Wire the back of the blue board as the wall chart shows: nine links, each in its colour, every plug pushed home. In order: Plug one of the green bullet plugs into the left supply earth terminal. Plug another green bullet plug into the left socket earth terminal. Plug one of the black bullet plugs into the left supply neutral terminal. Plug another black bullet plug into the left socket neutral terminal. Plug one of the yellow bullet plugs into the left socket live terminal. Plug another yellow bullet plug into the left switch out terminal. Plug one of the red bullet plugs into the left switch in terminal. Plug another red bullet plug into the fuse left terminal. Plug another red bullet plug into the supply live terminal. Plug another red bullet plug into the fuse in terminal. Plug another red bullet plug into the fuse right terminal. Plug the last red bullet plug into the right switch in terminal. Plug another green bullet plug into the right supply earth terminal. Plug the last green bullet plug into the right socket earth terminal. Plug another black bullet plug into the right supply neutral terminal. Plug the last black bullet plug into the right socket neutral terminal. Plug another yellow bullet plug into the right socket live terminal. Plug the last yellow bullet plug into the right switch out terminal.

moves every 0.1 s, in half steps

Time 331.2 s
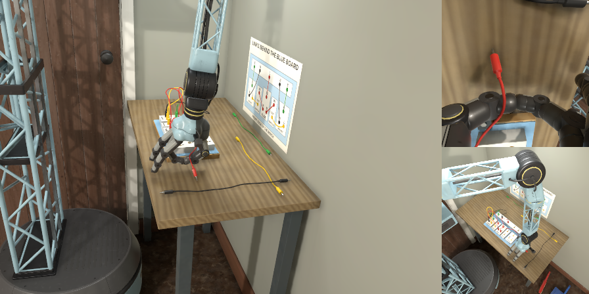C527 R479649511486598511404489473000t500491658i530594676m500507661r470594676e490467525

R503502502495498496500t500514490i500501500m500475483r500501499
R505502504490498493500t500504495i500511495m500488490r500511495
R503502502489498492500t500490500i500517491m500507497r500520489
R502502504489498492500t500482500i500525484m500519499r500522487
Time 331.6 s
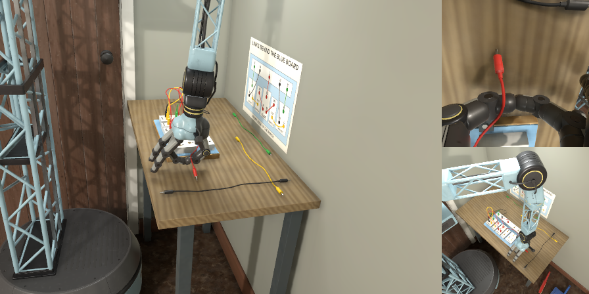C527 R480650511490599506404492472000t500489657i530603672m500507659r470604672e488465520

R502504504490498493500i500521485r500518488
R505504504490498493500t500488501i500514489r500514489
R505504504489498492500t500494500r500508493
R506502502489498492500t500497500e453512410
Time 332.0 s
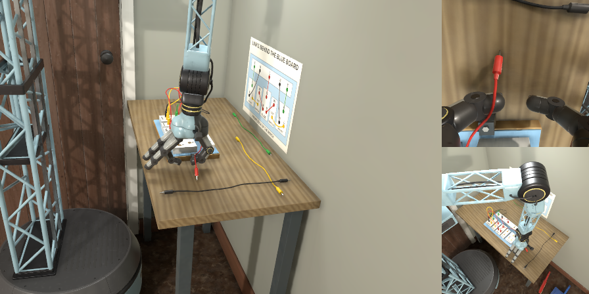C527 R481651512495600498405494470029t500473658i530624658m500525660r470623658e481465504

R506502502490498490500
R505502504490498490500
R506504505489498492500
R506502505490498493500
